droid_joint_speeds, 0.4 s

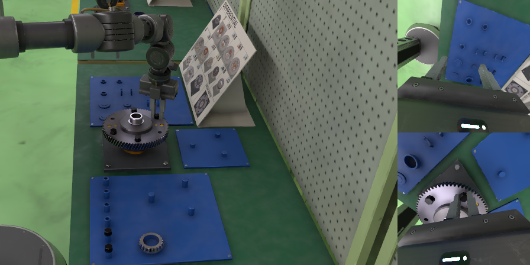R joints 91 -8 -112 57 -71 13 90, 584 0 102, 0 0 -100, 92 -39 0, 16. L joints 103 46 -113 124 -74 0 79, 431 301 161, 0 0 -100, 100 4 0, 75. Torso joints 782. Base. Camera 396 -1419 987, 19 81 -55, 98 -17 9

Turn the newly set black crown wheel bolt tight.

[-0.05, 0.00, 0.06, -0.02, -0.04, -0.08, 1.82, 0.91, -0.03, 0.00, -0.01, -0.01, 0.01, -0.03, -0.01, 0.32, 0.013, 0.000, 0.000, 0.000]
